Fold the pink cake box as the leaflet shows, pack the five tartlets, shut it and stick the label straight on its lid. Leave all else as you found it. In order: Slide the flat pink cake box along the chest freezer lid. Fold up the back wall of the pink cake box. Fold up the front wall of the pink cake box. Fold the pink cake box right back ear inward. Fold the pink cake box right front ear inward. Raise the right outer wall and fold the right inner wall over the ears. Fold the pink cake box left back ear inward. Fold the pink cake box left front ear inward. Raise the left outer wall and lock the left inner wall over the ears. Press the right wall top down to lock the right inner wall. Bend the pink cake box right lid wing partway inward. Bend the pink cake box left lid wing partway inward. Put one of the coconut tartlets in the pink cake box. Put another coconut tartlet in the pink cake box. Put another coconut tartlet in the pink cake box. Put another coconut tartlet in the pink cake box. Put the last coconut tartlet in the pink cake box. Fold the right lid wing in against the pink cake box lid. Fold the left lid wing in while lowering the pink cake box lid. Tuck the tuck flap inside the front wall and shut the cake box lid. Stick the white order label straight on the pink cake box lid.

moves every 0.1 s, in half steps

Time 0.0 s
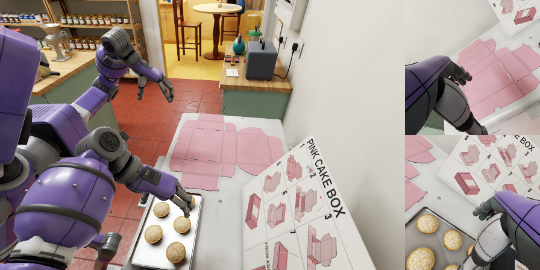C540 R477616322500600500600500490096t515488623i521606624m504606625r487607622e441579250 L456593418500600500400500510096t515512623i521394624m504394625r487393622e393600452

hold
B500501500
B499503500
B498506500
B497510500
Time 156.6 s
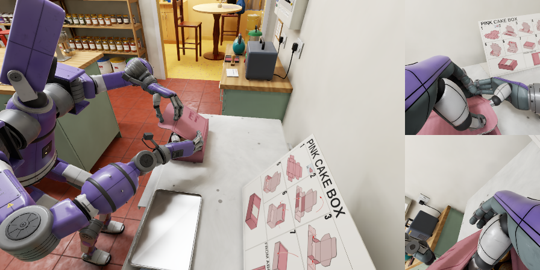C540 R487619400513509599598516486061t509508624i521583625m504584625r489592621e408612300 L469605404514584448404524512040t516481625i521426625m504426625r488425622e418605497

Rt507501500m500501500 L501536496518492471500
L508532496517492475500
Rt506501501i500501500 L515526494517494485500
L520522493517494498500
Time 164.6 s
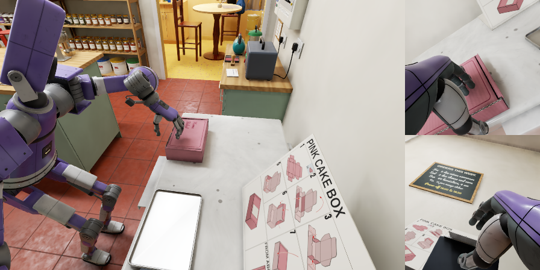C540 R456629275595512530513401498053t515513624i521581625m504581625r488582622e349658300 L467625403495600492401496513060t515492624i521414625m504420626r488413622e430603480

Rt500504500i500495500m500495500r500495500 L509468515499506502500
Rt500504500i500495500m500496500r500495500 L516476528499510502500
R500500500t500504500i500495500m500496500r500495500 L525484537496514502500
Rt500504500i500495500m500496500r500495500 L530490543496516502500
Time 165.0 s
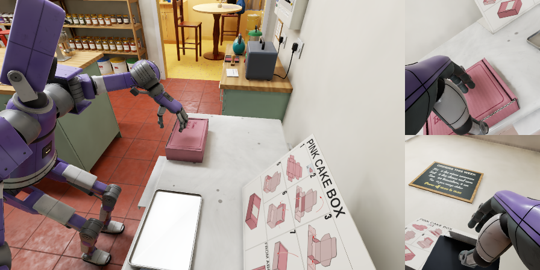C540 R457629275595512529513401498041t515518624i521573625m504574625r488574622e350658300 L471619409493599490402495521063t515492624i521414625m504414626r488413622e428601484

Rt500504500i500495500m500496500r500495500 L530492546498516503500
Rt500504500i500495500m500496500r500495500 L529492545498516503500e481496528
Rt500504500i500495500m500496500r499495500 L529492545496516502500e481494528
Rt500504500i500495500m500496500r499495500 L529492545496516502500
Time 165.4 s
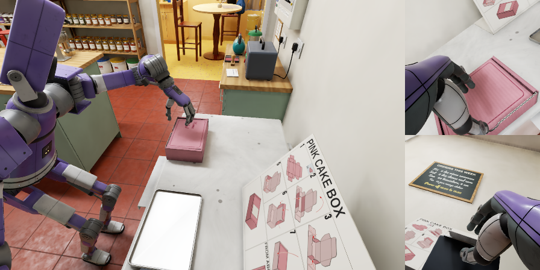C540 R457629275595512529513401498032t515522624i521568625m504570625r488569622e350658300 L476617418490599490405494531063t515492624i521414625m504414626r488413622e424601490

Rt500504500i500495500m500496500r500495500 L529494545498516503500
Rt500504500i500495500m500496500r500495500 L530492543498518503500
Rt500504500i500495500m500496500r500495500 L531492544498518503500
Rt500505500i500495500m500496500r500495500 L528492542498516503500
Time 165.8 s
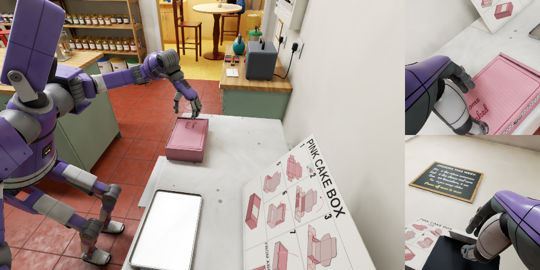C540 R457629275595512529514401498020t515527624i521561625m504564625r487562622e350658300 L483616428486598489411492545063t515492624i521414625m504414626r488413622e422601493

Rt500505500i500495500m500496500r500494500 L528492542498516503500
Rt500505500i500495500m500496500r500494500 L529492545496516502500
Rt500505500i500495500m500496500r500494500 L529492545496516502500
Rt500505500i500495500m500496500r500494500 L529492545498516503500
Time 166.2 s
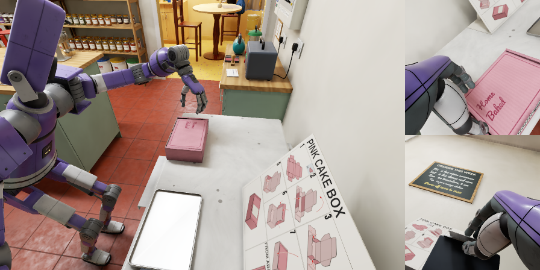C540 R457629275595512529514401498009t515533624i521555626m504559625r487555622e350658300 L488614437483598488417492555063t515492624i521414625m504414626r488413622e422600493

R500496500t500505500i500495500m500496500 L528492539498516503500
R500478500t500505500m500496500r500499500 L516496525499510502500
R500456500t500505500m500495500 L505500509
R500444500t500505500m500495500
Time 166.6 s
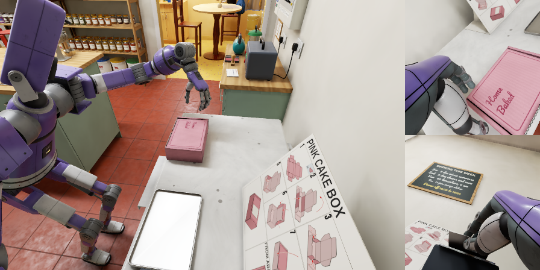C540 R457623276595512529514401498000t515538625i521551626m504554625r487553622e349657299 L491613442481597488421492560063t515492624i521414625m504414626r488413622e424599491

R500442503t500501499m500495500
R501442518t500507497i499495498m500500499r500498499
R504444544t501513495i499491496m500500498
R509464583t502519493i499489495m500499498r501497499e489510511
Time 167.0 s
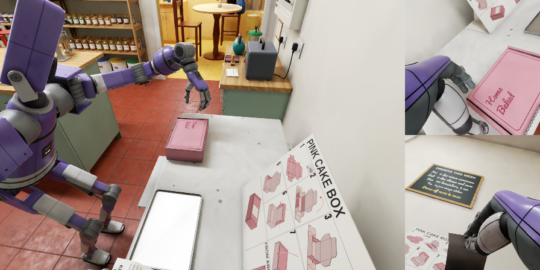C540 R458611282595513529514401498000t515540624i521550625m504554625r487551621e347653295 L491613442481597488420492560063t515492624i521414625m504414626r488413622e424599491

R512486618t502517494i499490496m500496498e491524528
R515500635e492530534
R514500639500498500500i499489496e498524532
R515502635e506520528
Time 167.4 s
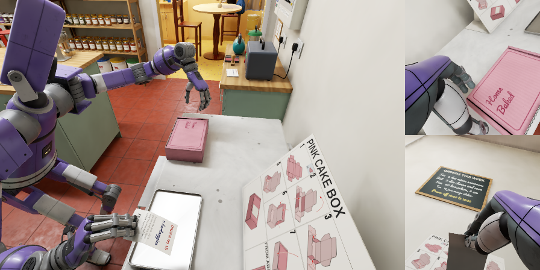C540 R461611310595513530514401498000t515541624i522550626m504554625r488550621e346658301 L491613442481597488420492560063t515492624i521414625m504414626r488413622e424599491

R516502636
R515502638
R515500638
R513502634
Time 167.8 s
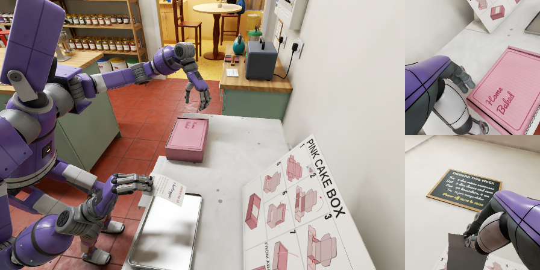C540 R464611339595513530514401498000t515541624i522550626m504554625r488550621e350662305 L491613442481597488420491560063t515492624i521414625m504414626r488413622e424599491

R515502638500498500500
R515502635
R516502636e565518553
R515504631e561518565
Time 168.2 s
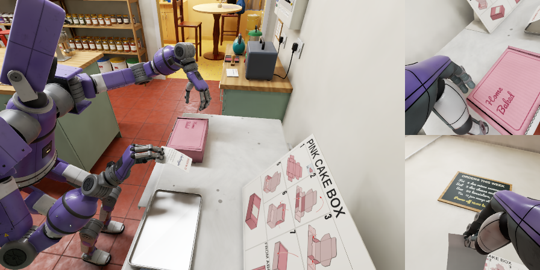C540 R467612367595513530514401498000t515541624i522550626m504554625r488550621e362666315 L491613442481597488420491560063t515492624i521414625m504414626r488413622e424599491

R516506626e554520580
R520508619e543518591
R522512613e533516598
R521514604500498500500e520512601
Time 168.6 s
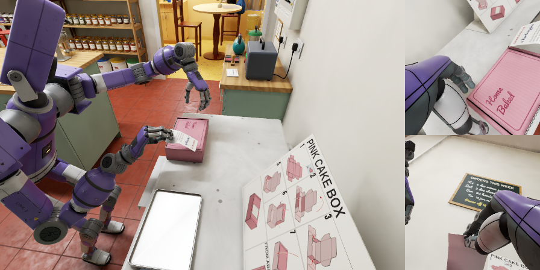C540 R471614392594513530514401498000t515541624i522550626m504554625r488550621e372670334 L491613442481597488420492560063t515492624i521414625m504414626r488413622e424599491

R520516601e519506593
R521516594e528494562
R518514585e540484531
R511508551e531486512
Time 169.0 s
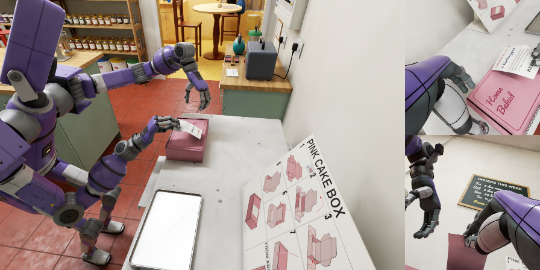C540 R475616411594512531514401498000t515541624i522550626m504554625r488550621e378669349 L491613442481597488420492560063t515492624i521414625m504414626r488413622e424599491

R504504518
hold
Rt503515494i498489495
hold
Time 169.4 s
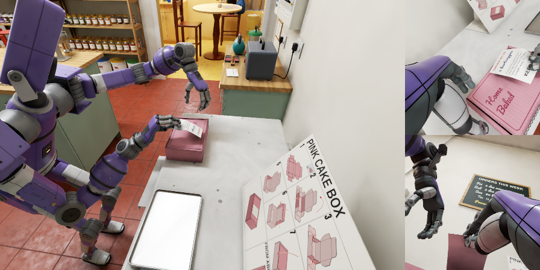C540 R475617412594513531514401498000t515541624i522550625m504554625r488550621e379668350 L491613442481597488420492560063t515492624i521414625m504414626r488413622e424599491

hold
R500500497
R501502496
hold
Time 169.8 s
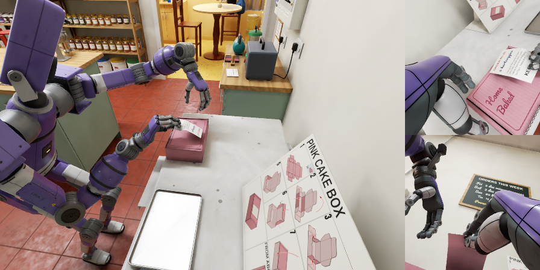C540 R475617411594513531514401498000t515541624i523550625m504554625r488550621e379668349 L491613442481597488420492560063t515492624i521414625m504414626r488413622e424599491

hold
R500500500
hold
R499510502e501500493 L497502488506508499500
R496528505e501500483 L491504465511524499500
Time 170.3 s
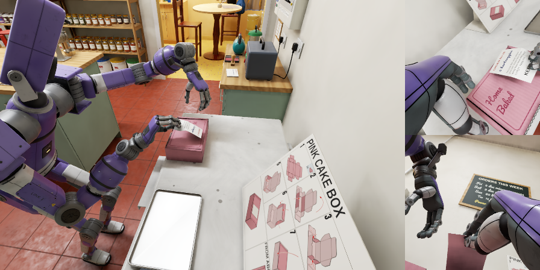C540 R475617411594513531514401498000t515541624i523550625m504554625r488550621e379668349 L491613442481598489421491560063t515492624i521414625m504414626r488413622e424599490

R494540505e496502479 L484506442518538496500
R490540503 L480508431522548494500
R490532503 L476512426525552494500
Ri497488495m501495498 L475514425526552495500
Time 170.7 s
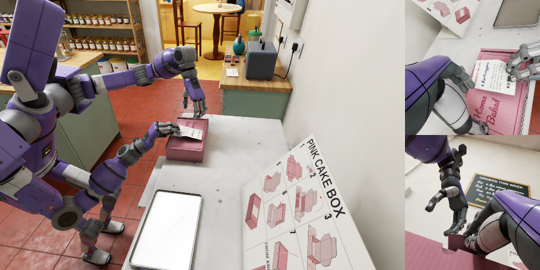C540 R473625412594513531514401498000t515541624i523550625m504554625r488550621e377669345 L487615429484598511444482581063t515492624i521414625m504414626r488413622e430597481

L480524431521542496500e525490451
L487540452511524499500
L492546474503510500500
L497538490
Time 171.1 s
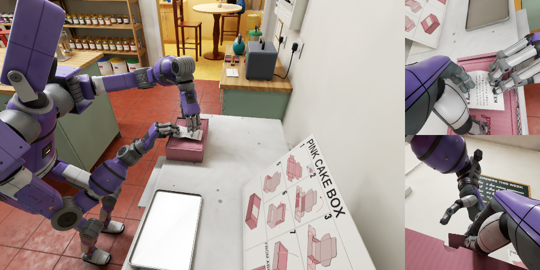C540 R473626412594513531514401498000t515540624i520550625m505553625r488550621e377669345 L484621419490597524462474589063t515492624i521414625m504414626r488413622e433598475

R500500500 L500530497500500500500
Rm500498499 L500524500
L502522501
L500518503i500497501
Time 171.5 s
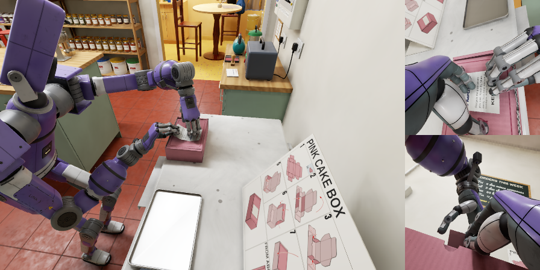C540 R473626412594513531514401498000t516539624i520551626m505551624r488550621e377669345 L484626417491597523462475589061t515492624i521417625m504414626r488413622e433601475

Rm500501500
Li500494501
Rm500500499
Li500493500
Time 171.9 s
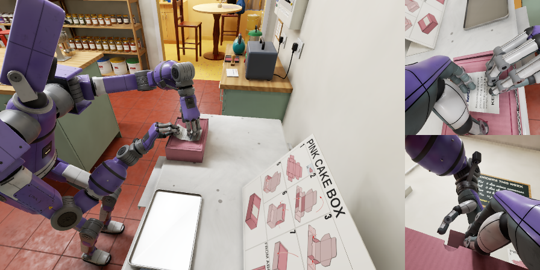C540 R473626412594513531515401498000t516539624i520551626m505551624r488550621e377669346 L484626417491597522462476589061t515492624i521418625m504414626r488413622e433601476

Li500492500
R500494500t501508497i500493497
R502490501t500501500i500499500e510494490 Li500491500
R502486501t500499500i500501500m500501501r500501500e517490485 Li500491500
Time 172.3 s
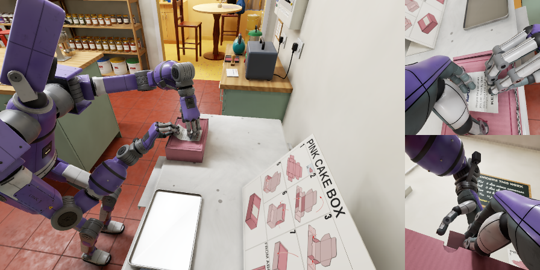C540 R474625412594513531515401498000t515536625i520551626m505551623r488550621e378669345 L484626417491597522462476589061t515492624i521417625m504414626r488413622e433601476

R500486500t501501499i500502500m500503500r500502500e517490485 Li500490500
R500490500t502503498i500503500m500503500r500503500e511494489
R500492500t502504498i500509502m500504500r500504500e506498495 Li500490500m500499500
R501494498501500506500t502500498i500516501m500510501r500511500e504498498
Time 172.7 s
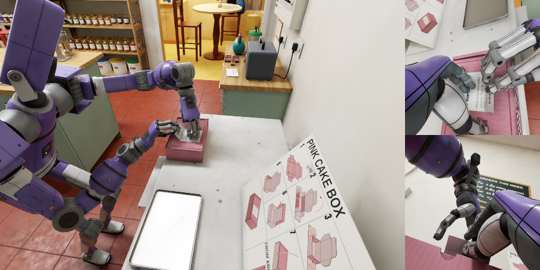C540 R474623412594513531514401498007t514529626i520549625m505553623r488552621e381668343 L484626418491597522462476589062t515492624i521416625m504414625r488413622e432601476

R504492498503500520500t502496498i500517501m500513502e514494495 Li499490500
R505492496504500531500t502496498i501513500r500509500e523488493 Li499490499m501500500
R506496499504500534500i501506498r499508501e528486494 Li499490499
R506498499503500535500i501502499 Li499489499
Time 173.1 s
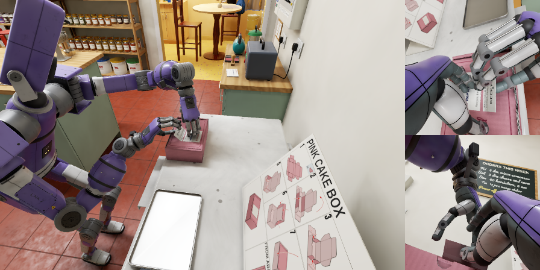C540 R474622412591526532528404496030t515522624i521567627m505566625r488563621e385665342 L484626418491597522462476589062t515492624i521415626m504414625r488413622e432601476

R506500499503500538500t501502499
R503502500503500538500t501503499 Lm500500501
R503502500505500539500t500504500
R500502500505500539500
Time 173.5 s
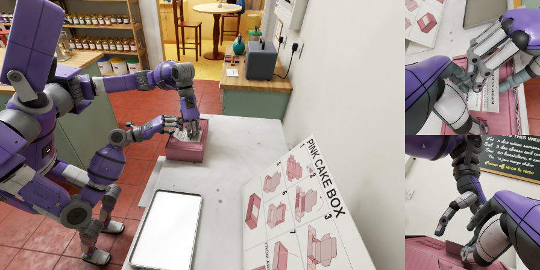C540 R475623412582548533552415493030t515522623i521568626m505567625r487568622e391662344 L484626418491597522462476589062t515492624i521415625m505414625r488413622e432601476

R496502499505500539500e537474508 Li500489499
R487500500503500532500t501503500e535474497
R476500502501498521500e525480494
R469500504502498514500t503502500e510492497 Lm499498500
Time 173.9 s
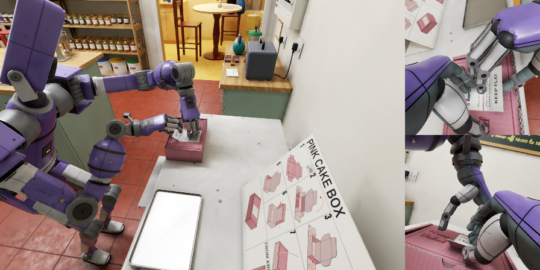C540 R473625412567566534572431491026t512526624i521568626m505567625r487568622e397657344 L484626417491597522463476590063t515492624i522413625m505415625r488413622e432601476

R466498504501500511500e502498507
R477504510491510511500t501500501e510492526
R486516525473524509500e539466541 Li499493500
R495522529468528506500e554450534
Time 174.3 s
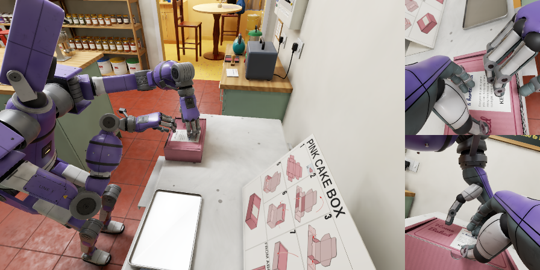C540 R467625414564571529576436491026t516526624i521568626m505567625r487568622e400655349 L484626418491597522463476589064t515492624i521412625m504414625r488413622e432601476

R501528518476522502500t499500500e543458513 Li499494500
R506534505489510501500e523476490
R507536501e509488482
R506528499e501498486 Li499495500m500501500
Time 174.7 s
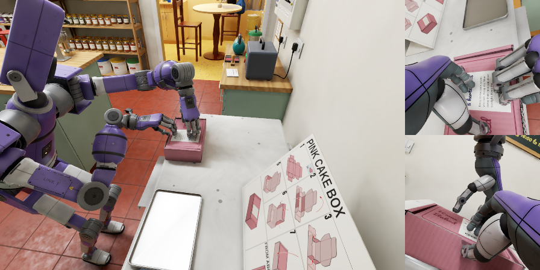C540 R467632417565575509576435490026t515526625i521568626m505567625r487568622e407648349 L484626417491597522463476590064t515492624i521412626m504414625r488413622e432601476

R506516499
Rm499500501
Rm499500501 Li499496499
hold
L502510501
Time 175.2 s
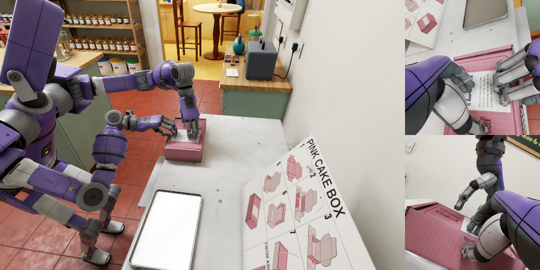C540 R467633417566575510575435491027t515526625i521568626m504568625r487568622e407648348 L484626417491597522463476590064t515492624i521412625m504415625r488413622e432601476

L497504500504496501500i499497500
Rt500500499 L487502500504494501500m500499500
L473502502i500498500
Rm500499501 L462504503i501500500
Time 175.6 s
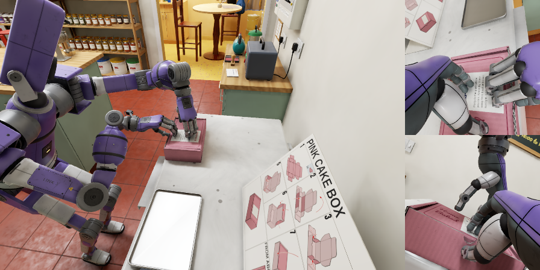C540 R467633417566575510575435491028t515525624i521568626m504568625r487568622e407648348 L480626418490597523460475588065t515492624i520410625m504414625r488413622e432601477

L458504505
Rt500501500 L485504503i501502501
L527502498500500503500i501503501
L559502495i501503501
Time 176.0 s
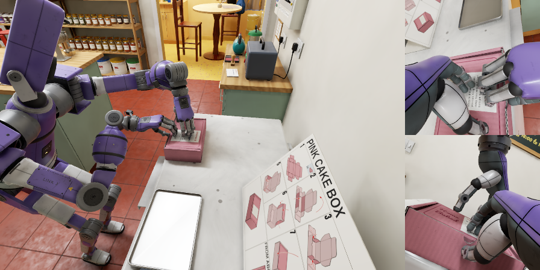C540 R467633417566575510575435491027t515526624i521568626m504568625r487568622e407648348 L480626418489597523461474588064t515492624i521413626m504414625r488413622e431602479

L572502492i500502500
R500496500 L555486497500498500500
R493470499t500501501e514484508 L528454506498496499500
R487448485500496503500e530464488 L503438535494484498500
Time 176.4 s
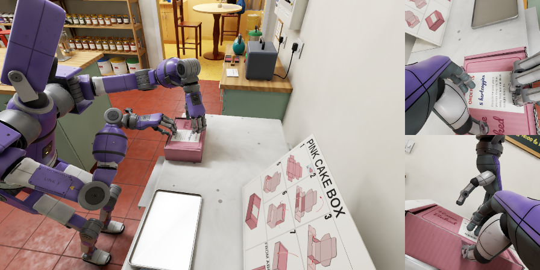C540 R466629417565575510576436491026t515526624i521568626m504567626r487568622e408647349 L489620418488597522459475588063t515492624i521415626m504414625r488413622e434598471

R486438456501492506500e529460456 L487444579486466499500e469484572
R493450424500486510500e512474426 L482460612479452501500
R501464400499480514500e491488400 L479468623475446503500
R508474385499476514500e473498391 L479474613478450503500
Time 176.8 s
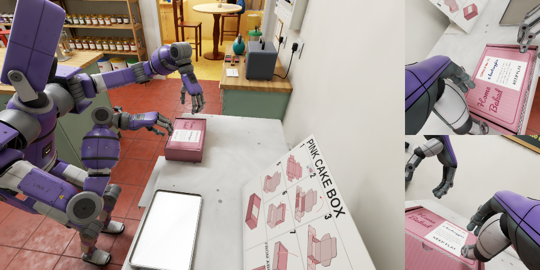C540 R465620400557580517581442500026t515526625i521568626m504567626r487568622e411641335 L485612440483599502431487571063t515492624i521415626m504414625r488413622e425597489

R510476376499476514500 L482476602480454503500
R508480388500478513500 L486484570486468502500
R506482404500482513500 L494494534
R506490434501486508500
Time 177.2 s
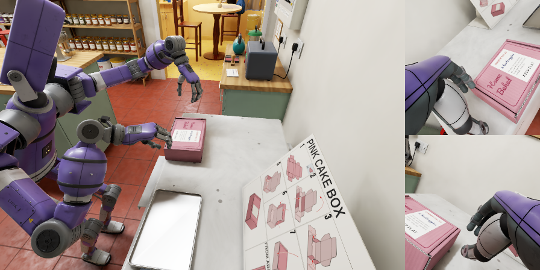C540 R466616380548584524585448512026t515527625i521568626m504567626r487568622e403639313 L482609452484598491419492558063t515492624i521415626m504414625r488413622e415598500

R504496468
R501500493 L500500500
hold
hold
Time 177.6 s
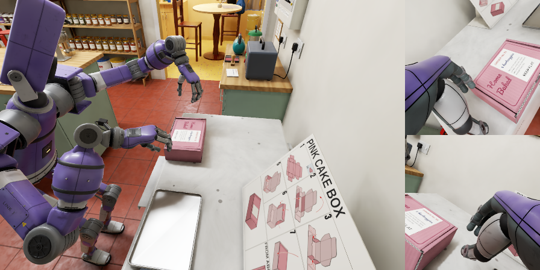C540 R466615376546585526585450514026t515527625i521568626m504567626r487568622e401638309 L483609452483598491419492558063t515492624i521415626m504414625r488413622e416598500

hold
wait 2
L501500498
hold
hold
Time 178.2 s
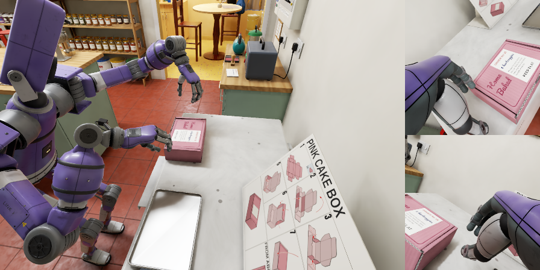C540 R466615376546585526585450514026t515527625i521568626m504567626r487568622e401638309 L483609451483598491419491558063t515492624i521415626m504414625r488413622e416598500

hold
hold
hold
hold
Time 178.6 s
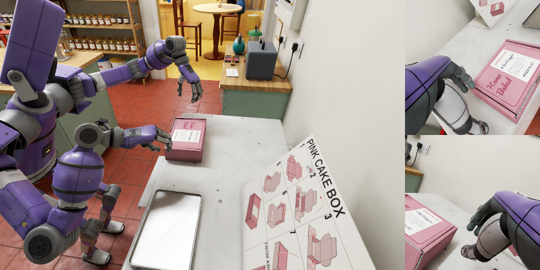C540 R466615376546585526585450514026t515527625i521568626m504567626r487568622e401638309 L483609451483598491419492558063t515492624i521415626m504414625r488413622e416598500

hold
hold
hold
hold
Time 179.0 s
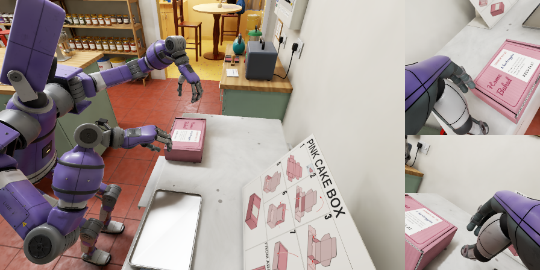C540 R466615376546585526585450514026t515527625i521568626m504567626r487568622e401638309 L483609451483598491419492558063t515492624i521415626m504414625r488413622e416598500

done
